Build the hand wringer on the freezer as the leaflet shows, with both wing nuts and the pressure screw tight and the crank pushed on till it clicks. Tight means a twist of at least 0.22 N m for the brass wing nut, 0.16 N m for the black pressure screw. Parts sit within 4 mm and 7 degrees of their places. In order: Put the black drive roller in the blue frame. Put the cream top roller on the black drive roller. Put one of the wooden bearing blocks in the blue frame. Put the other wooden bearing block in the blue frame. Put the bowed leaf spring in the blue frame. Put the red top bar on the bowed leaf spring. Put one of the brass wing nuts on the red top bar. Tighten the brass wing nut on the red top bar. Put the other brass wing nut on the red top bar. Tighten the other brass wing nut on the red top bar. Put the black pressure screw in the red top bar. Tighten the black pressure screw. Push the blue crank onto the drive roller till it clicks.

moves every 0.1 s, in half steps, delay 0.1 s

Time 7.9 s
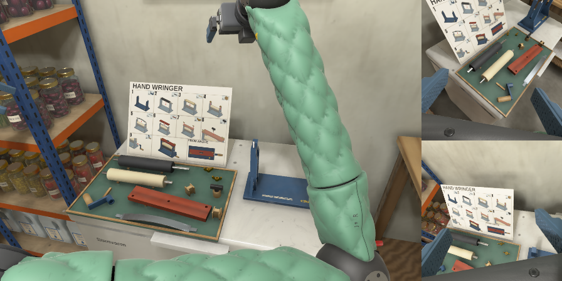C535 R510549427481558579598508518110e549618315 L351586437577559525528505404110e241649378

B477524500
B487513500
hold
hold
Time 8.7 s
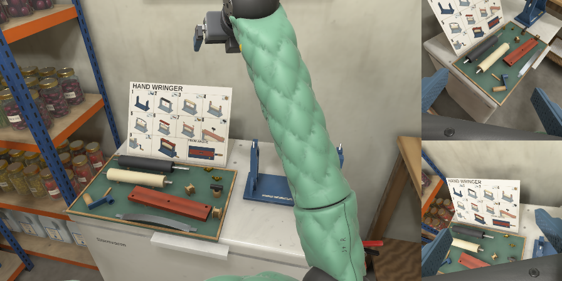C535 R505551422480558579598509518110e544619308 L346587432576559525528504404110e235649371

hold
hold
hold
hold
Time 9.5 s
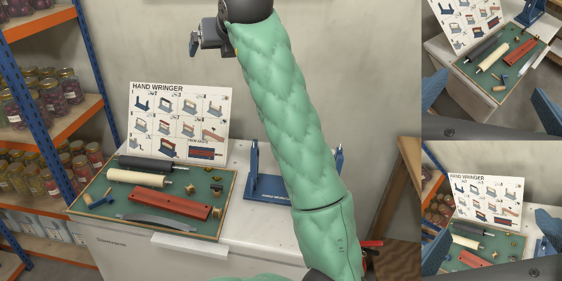C535 R500557424477561576597506524104e543620308 L346587431577559525528504404110e235649371

R442586535493474490500
R438590535493472490495
R438590535491472489500
R438586535491474489496
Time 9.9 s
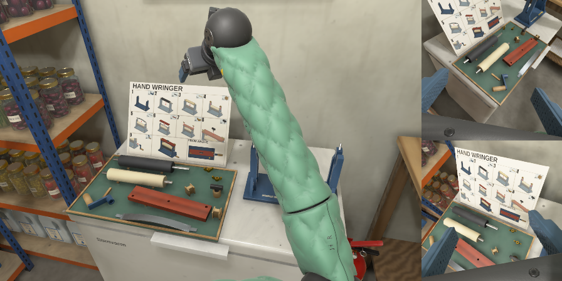C535 R488576432469567567591501542094e543621308 L346587432576559525528504404110e235649371

R438586533493474490500
R440586533493474490495
R440588535491472489500
R440586535491474489495e494484542
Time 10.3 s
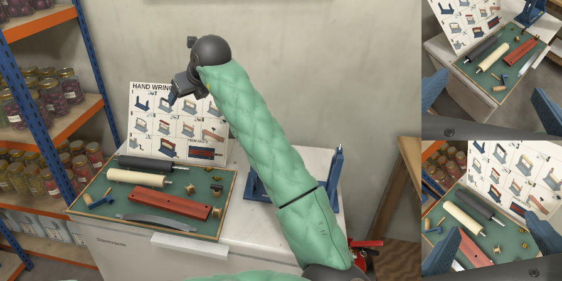C535 R476595440462574556581498558085e544616310 L346587431576559525528504404110e235649371

R440588535493474488500e481516557
R440588535493474490496e466546570
R440588533491472489500e458560576
R440586533491474489495e450566579
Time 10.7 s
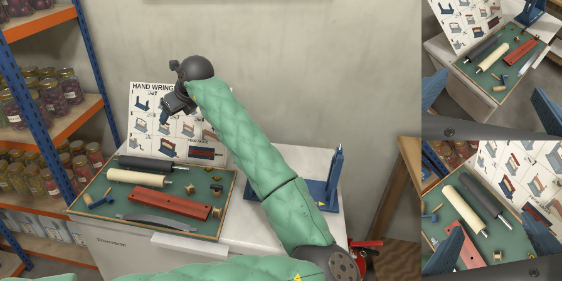C535 R466612447459580545570496571076e541618318 L346587431576559525528504404110e236649371

R442586533493474488500e448566575
R442588535493474488495
R442586533493474490500
R440586535493474490496
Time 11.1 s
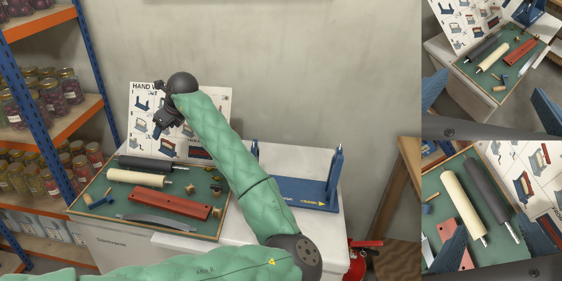C535 R452633456459586530553496585066e529632335 L346587431576559525528504404110e235649371

R442586535491474489500
R444586535491474487496
R446584533493474488500
R450574529495478490500
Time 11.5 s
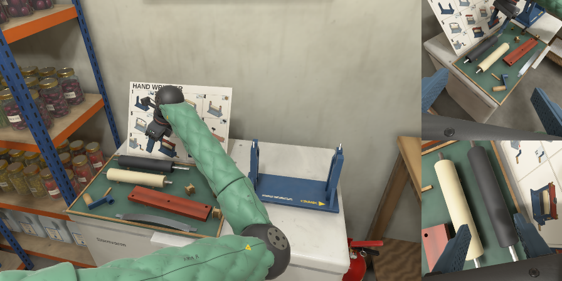C535 R442650463461590518538498593058e521639345 L346587432576559525528504404110e236649371

R461558522494482492500
R473538515496488494500
R486516505
R496502500500498500497
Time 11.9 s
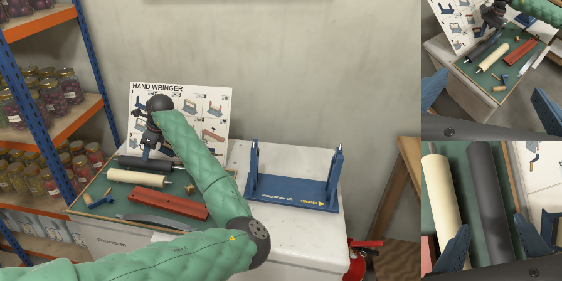C535 R435662468464593510527500596058e512644354 L346587432577559525528504404110e236649372

R500496498500500500497e485510509
hold
hold
hold
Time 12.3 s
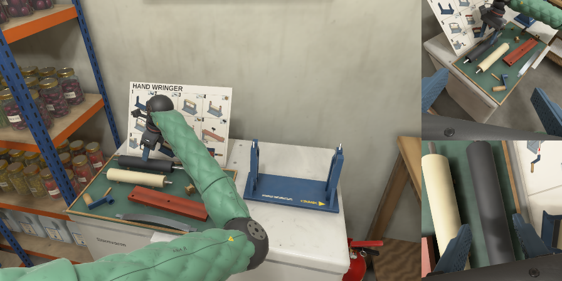C535 R435662468464593510526500596055e511644354 L346587431577559525528504404110e236649371

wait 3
R498494496
R498492494
hold
hold
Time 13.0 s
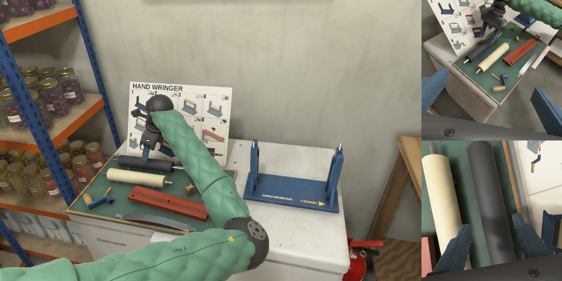C535 R435661467464593510527500596055e512644354 L346587431577559525528504404110e236649371

R496498498
R492510500
R488524501
R484536503
R480540505
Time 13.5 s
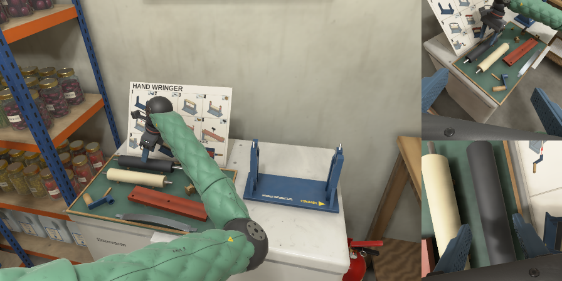C535 R434665468464593510527500596055e510646354 L346587431577559525528504404110e236649371

R480540503
R484536501
R486532501
R488524501
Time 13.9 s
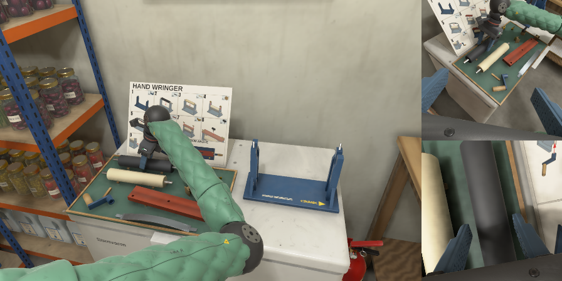C535 R430674469464593509526500596055e508649354 L346587431577559525528504404110e236649371

R492512500
hold
hold
R498496498502500500460
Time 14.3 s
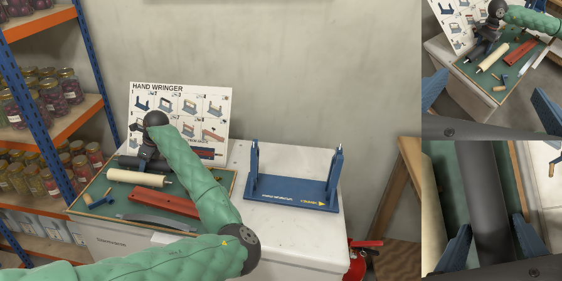C535 R429677469464593510527500596055e507650354 L346587431577559525528504404110e236649372

R498496498502500500460
R498496498500500500460
R498496498500500500460
R498496498500500500490
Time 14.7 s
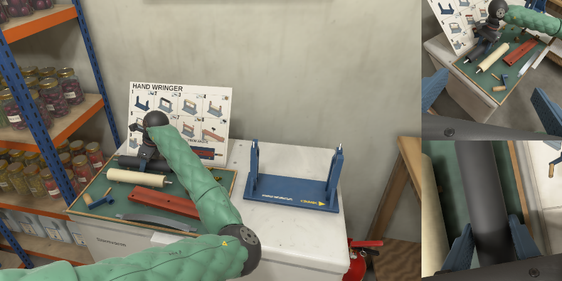C535 R429677469464593510527500596043e507650354 L346587431577559525528504404110e236649371

R498496498500500500490
R498496498500500500490
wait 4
R498474498
R502448496e491492518
R514416493e501480516
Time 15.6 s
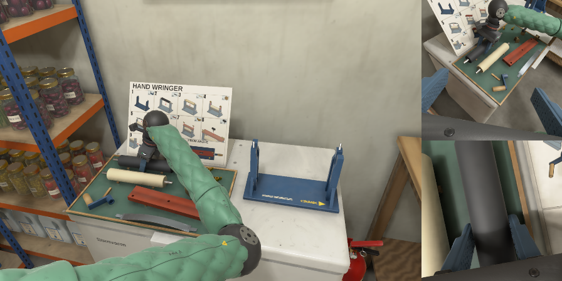C535 R429676469464593510527500596043e507650354 L346587432577559525528504404110e236649371

R529398487e511470513
R547392482
R557392481
R563392479
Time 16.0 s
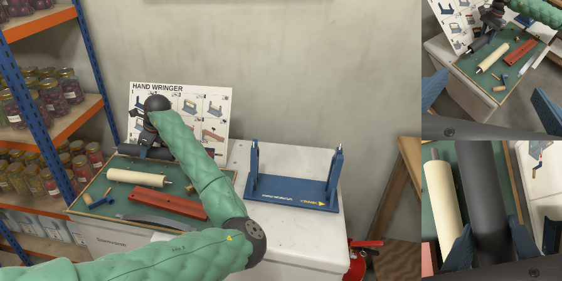C535 R436656467464593510527500596043e514641354 L346587431577559525528504404110e236649372

R563394479
R563394479
R563396479
R567396477e518462499
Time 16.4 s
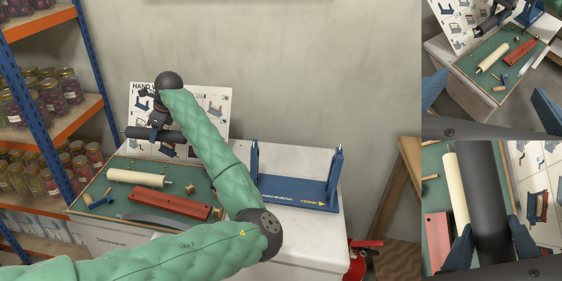C535 R449636463464593510526500596043e521631352 L346587431577559525528504404110e235649371

R571402476e529448489
R580410472e541430478
R590416471e542432472
R596430469
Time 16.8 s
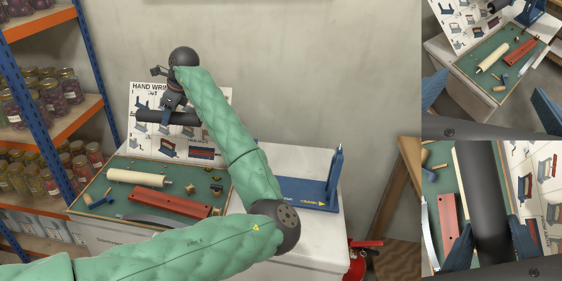C535 R462620459464593510526500596043e527621348 L346587432577559525528504404110e235649371

R600440467
R604456465
R606468463
R610478462
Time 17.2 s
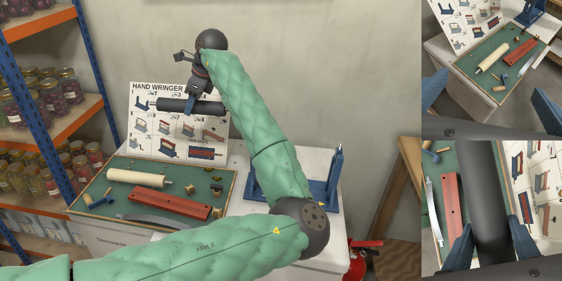C535 R482609453463593510526500596043e536611337 L346587431577559525528504404110e235649371

R612486462
R612490462
R608496464
R610502464
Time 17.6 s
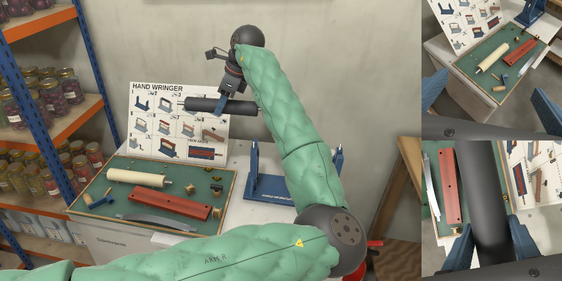C535 R508607445463592510526500596043e545599320 L346587431577559525528504404110e235649371

R610510462
R610518462
R606526461
R604534463
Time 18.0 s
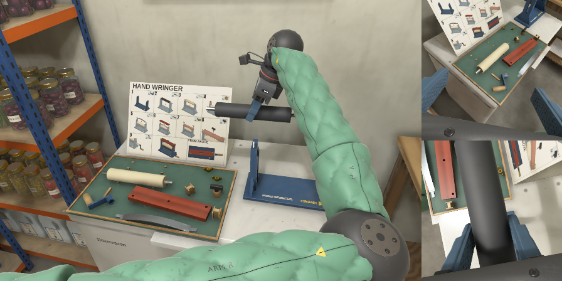C535 R528610439463592510526500596043e548590310 L346587431577559525528504404110e235649371

R600540463
R596542465
R584540468
R555536477500500498500
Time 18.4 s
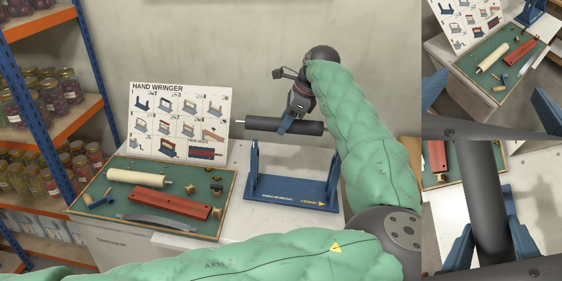C535 R549619432463592510526500596043e550578301 L346587431577559525528504404110e235649371

R529534485
R508518492
hold
R498490494
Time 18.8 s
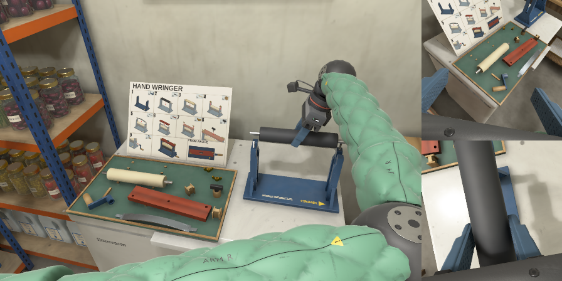C535 R557627430464593510526500596043e550575299 L346587431576559525528504404110e235649371

hold
R498494494
R496512494
R496528492
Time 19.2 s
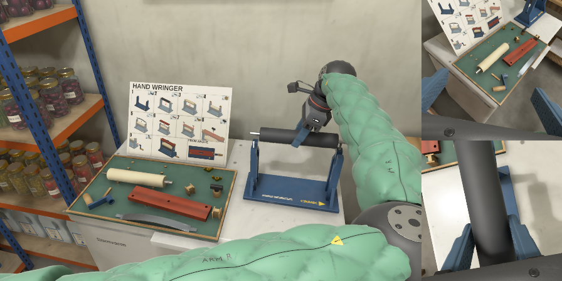C535 R557627429464593510526500596043e550575299 L346587431577559525528504404110e235649371

R496534492
R498526494
R498524494
R498528494
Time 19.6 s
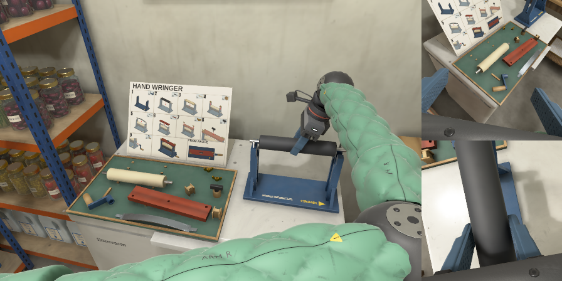C535 R557635429464593510526500596043e550574299 L346587431576559525528504404110e235649371

R496540494
R498552496
R498560496
R498562496
